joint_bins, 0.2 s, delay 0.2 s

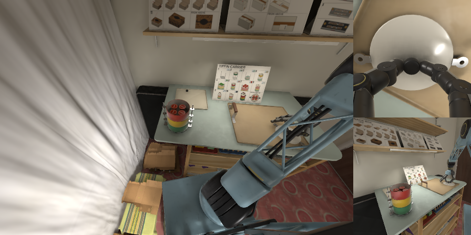R joints 67 35 0 93 0 52 -84, 337 -656 41, 0 0 -100, 95 30 0, 22, tips 0 -24 175, 30 113 166, 0 21 177, -30 113 166. Torso joints 472. Base. Camera 18 188 697, 66 -12 -74, -18 -98 0

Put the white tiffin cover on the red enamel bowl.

122 114 130 141 127 129 132 11 128 128 128 128 124 131 128 128 128 128 124 131 128 128 128 128
